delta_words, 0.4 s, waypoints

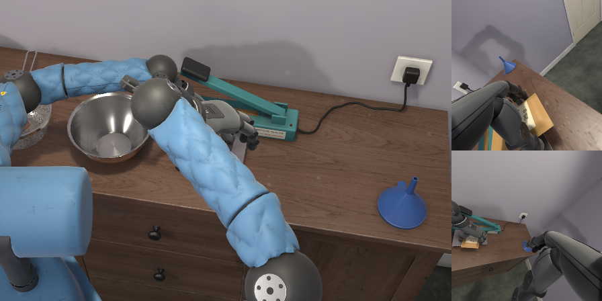R 2 873 655, 0 100 0, 81 0 58, 96, tips 17 -13 122, 29 106 124, 6 107 125, -18 107 121. L -14 1218 916, 0 100 -3, -95 1 32, 78, tips 17 1 123, 28 -92 124, 6 -94 124, -17 -93 121. Camera 1303, 2 80 60, 100 -3 0

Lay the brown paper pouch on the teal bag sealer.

R right 0 L right 10 down 6 away 22 ccw 9 close 3t500498500i500501501m500500500r500502500
